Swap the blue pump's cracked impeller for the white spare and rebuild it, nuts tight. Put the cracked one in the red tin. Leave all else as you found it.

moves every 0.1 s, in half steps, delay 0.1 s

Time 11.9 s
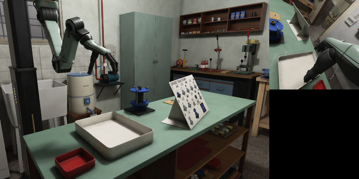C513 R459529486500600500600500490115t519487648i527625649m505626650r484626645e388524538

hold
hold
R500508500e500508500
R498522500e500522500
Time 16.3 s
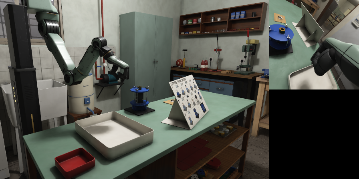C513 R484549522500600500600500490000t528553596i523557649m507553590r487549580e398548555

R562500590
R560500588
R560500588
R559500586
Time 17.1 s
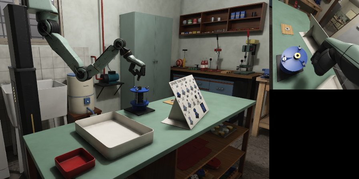C513 R509549559499600500600501491000t528553596i523557649m507553590r487549580e412544572

hold
hold
hold
hold
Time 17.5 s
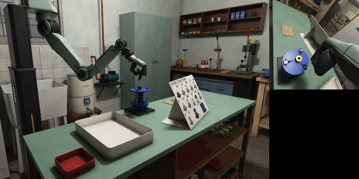C513 R510549561499600500600501491000t528553597i523557649m507553590r487549580e413543574

hold
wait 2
R490508501501500492500
R480518503499500484500
R474526504498500476500
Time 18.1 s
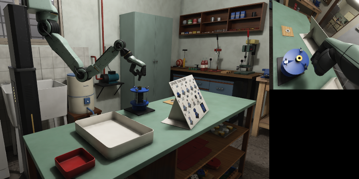C513 R509551561504600500600496491000t528553596i523557649m507553590r487549580e411545574

R470530506498500470500
R468534504498500470500
R470538502498500472500
R478546503499500482500
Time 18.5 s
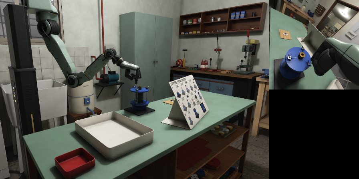C513 R503557562525597498596475491000t528553596i523557649m507553590r487549580e393556578

R488550501499500492500
R498542500
R500528498
R499514488
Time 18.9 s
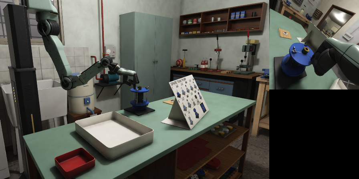C513 R501567562531595497595469492000t528553596i523557649m507553590r487549580e381561580

R497504478
R504500474
R512498477
R522498477
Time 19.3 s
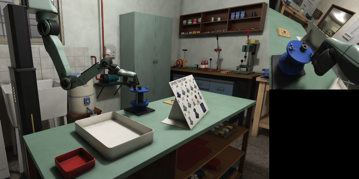C513 R502568558531595497595469492000t528553596i523556648m507553590r487549580e381561579

R527500484i500502501
R530500496
R529498510i499505502
R523500524i499505502
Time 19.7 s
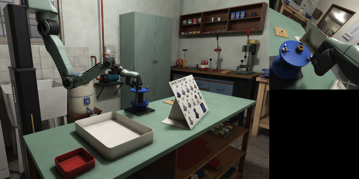C513 R507568555531595497595469492000t528553596i524555648m507553590r487549580e386559577

R512500535i499504501
R498500538i499503501
R486500535i500501500
R476498527i500497499
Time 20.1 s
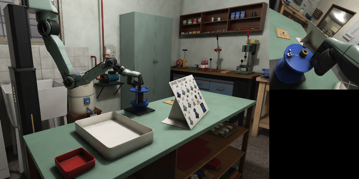C513 R509568562531595497595469492000t528553596i522562650m507553590r487549580e387559579

R469500514
R468500498i501494498
R471500486
R482500475i501494498
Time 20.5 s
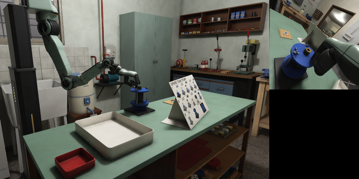C513 R502568564531595497595469492000t528553596i523560650m507553590r487549580e381561581

R494498466i501496499
R506500464i500499500
R518500467i500499500
R527498480i499502501
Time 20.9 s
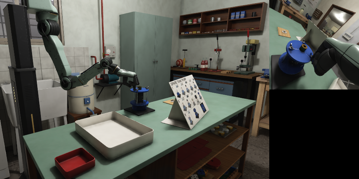C513 R502568557531595497595469492000t528553596i524555648m507553590r487549580e381561579

R531498492i499503501
R532498504i499505501
R527498518i499504501
R516500529
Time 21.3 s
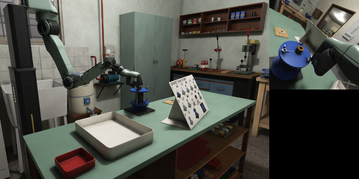C513 R507567555531595497595469492000t528553597i523556648m507553590r487549580e386559577

R506500536i499504501
R492500538i499504501
R480500535
R471500522
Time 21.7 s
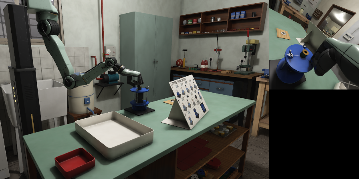C513 R509567562531595497595469492000t528553597i523559649m507553590r487549580e387559579

R465502508
R471500490
R477500476
R488498467
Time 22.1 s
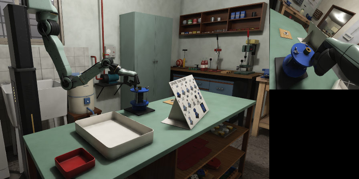C513 R502568564531595497595469492000t528553596i523559649m507553590r487549580e381561581

R498500464
R512500467
R522498473
R529498486
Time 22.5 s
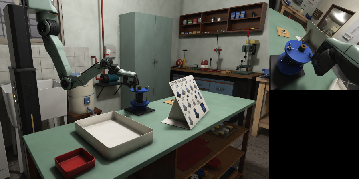C513 R502568557531595497595469492000t528553596i523557649m507553590r487549580e382561579

R530500498
R522500503
hold
Ri499505502
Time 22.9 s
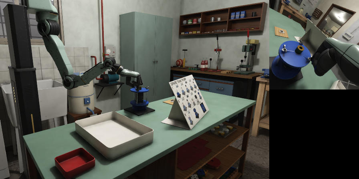C513 R507567555531595497595469492000t528552597i523557649m507553590r487549580e386559577

hold
R502500504
Ri499502501
R505500508
